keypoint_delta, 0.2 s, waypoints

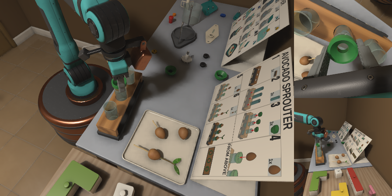R -92 467 412, 0 100 0, -36 0 93, 50. Camera 1474, 1 80 60, 100 -1 0

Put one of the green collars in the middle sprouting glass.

R500505500497499509504499491
